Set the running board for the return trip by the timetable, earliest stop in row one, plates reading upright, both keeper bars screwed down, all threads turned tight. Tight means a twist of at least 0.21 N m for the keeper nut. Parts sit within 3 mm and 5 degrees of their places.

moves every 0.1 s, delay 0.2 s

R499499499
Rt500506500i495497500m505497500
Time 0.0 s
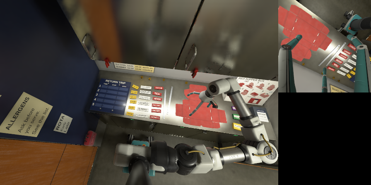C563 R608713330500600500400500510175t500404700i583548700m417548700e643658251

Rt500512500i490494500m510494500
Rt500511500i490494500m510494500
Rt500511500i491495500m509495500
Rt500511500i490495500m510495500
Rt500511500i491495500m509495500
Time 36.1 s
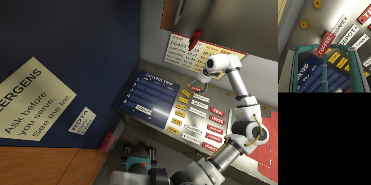C563 R588688352500600500463500407040t500470699i521512699m479513699e618636271

R421502501500504501500
R426507501500505501500
R441513500
R462520500
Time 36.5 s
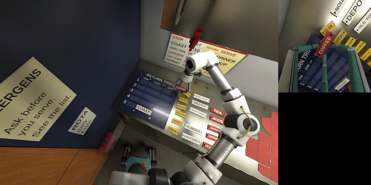C563 R562689353500600500459500409040t500470699i521512699m479513699e610635280

R481519499
R493513499
hold
hold
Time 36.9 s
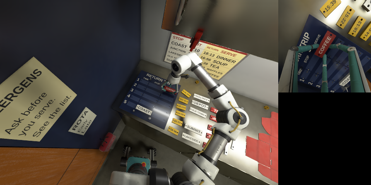C563 R552695353500600500457500410040t500470699i521512699m479513699e607637284

hold
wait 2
R499502499500501499500
R499505499
R499508499
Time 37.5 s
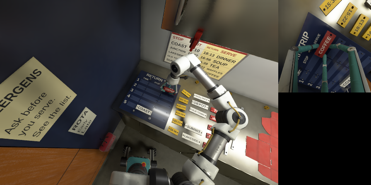C563 R552696353500600500457500410040t500470699i521512699m479513699e607637284

R499508499500500499500
R499508499
R499506499
R499504499
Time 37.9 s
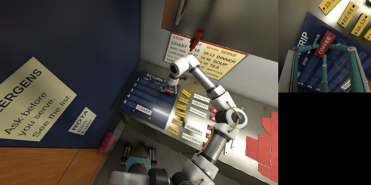C563 R552699353501600500456500410040t500470699i521512699m479513699e607639284

hold
hold
hold
hold
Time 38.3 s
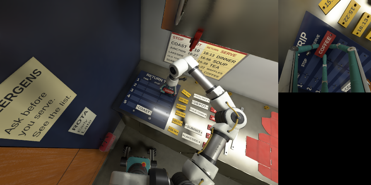C563 R552700353501600500456501410040t500470699i521513699m479513699e607639284

Rt500507498i499495499m501495499
R499499499500501500500t500502500i500498500m500498500
Rt500499500i501500500m499500500
R499498499t500499500i501501500m499501500
R499488499t500499500i502501500m498501500
R500477497t500498500i503501500m497501500e499487498
R507466483t500495500i506503500m494503500e509484488
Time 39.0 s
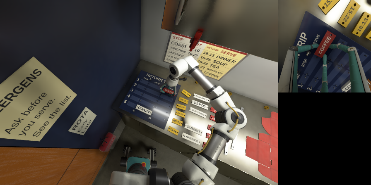C563 R552700353501600500456500410043t500468699i522514699m478514699e607639284

R516464465t500497500i506503500m494503500
R527473445500499500500t500499500i505502500
R533485432t500501500i503501500
R537494425m499501500
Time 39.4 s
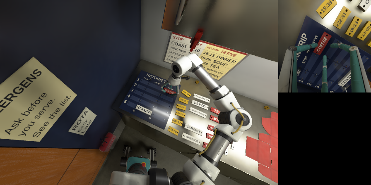C563 R557689344501600500456501410055t500464699i529517699m471517699e614634277

R538498423
R537499422m499500501
R537499422
R537499422499500501500
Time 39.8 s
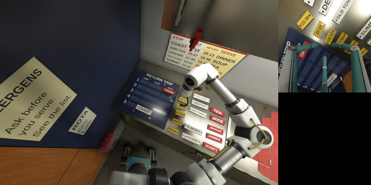C563 R568688322501600501456501410057t500465699i530517699m470518699e629638256

R537499423
R535504426
R531510433
R522519452
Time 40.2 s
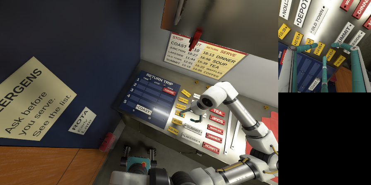C563 R581688297500600501456501410057t500465699i530517699m470517700e639645231

R512524472
R504519489
hold
hold
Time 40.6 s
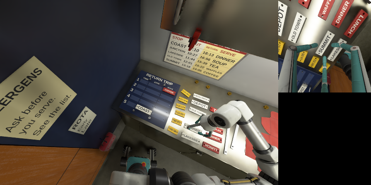C563 R589696282500600501456500410057t500465699i530517699m470517700e641650215

hold
R498499499
hold
R499502499
R499507500500499500500
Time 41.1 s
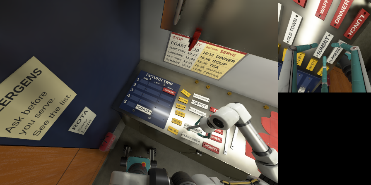C563 R589697281500600500456500410057t500465699i530517699m470517700e641650215

R499512500
R499514500
R499513500
R499510500
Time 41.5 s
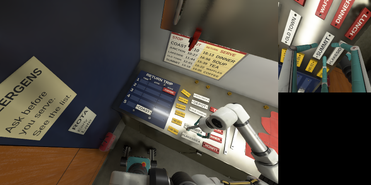C563 R589700282500600500457500410057t500465699i530517699m470517700e641651214

R499506499
hold
hold
hold
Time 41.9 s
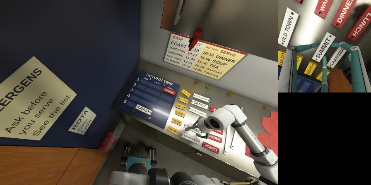C563 R589703282500600500457500410057t500465699i530517699m470517700e641652213

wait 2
Rt500505500i496498500m505497500
hold
Rt500505500i496498500m505497500
Rt500505500i496498500m504498500
Rt500499500m501500500
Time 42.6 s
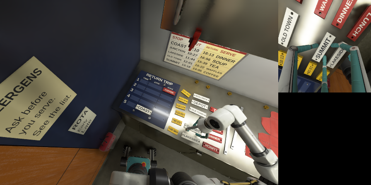C563 R589703282500600500457500410046t500470700i526515699m475515700e641652213

Rt500502500m504498499
Rt500507498i494495498m509494497
Rt500509498i492495498m510494497
R498493500t500509498i491494498m508494498
R498483500t500509498i494495498m505493498
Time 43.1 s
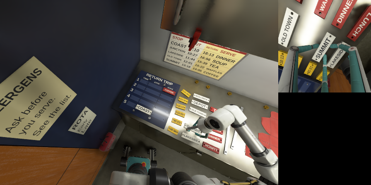C563 R589703282500600500457500410040t500471699i522514699m479514699e641652213

R495470505i497495499m504493499
R489457513i497494499
R478458528
R466471545e490476564
